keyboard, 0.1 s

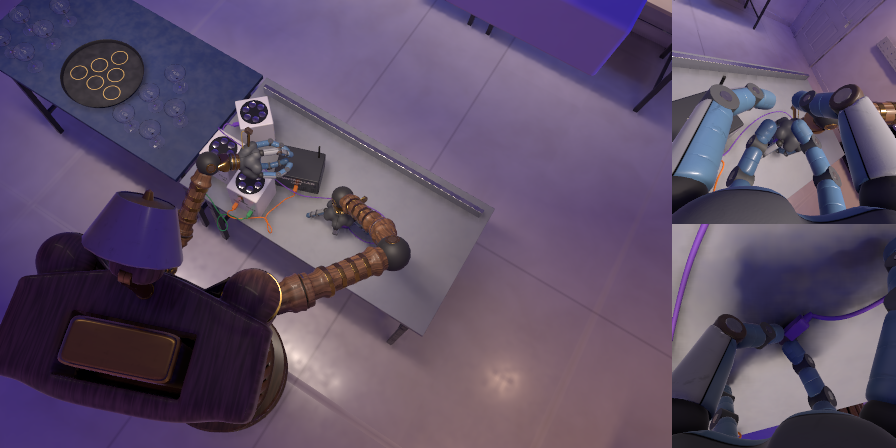R 116 2081 786, 0 100 0, -28 0 -96, 4, tips 0 -13 175, 128 0 170, 0 10 173, -130 0 171. L -92 1725 904, 91 31 26, 32 -95 -2, 34, tips 0 26 179, 27 0 179, 0 -27 179, -27 -1 179. Base. Camera 2877, 5 93 35, 100 -5 0

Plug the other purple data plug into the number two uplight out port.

R> z14 thumb 0 -3 1 index 6 0 -4 middle 0 3 2 ring -6 0 -5
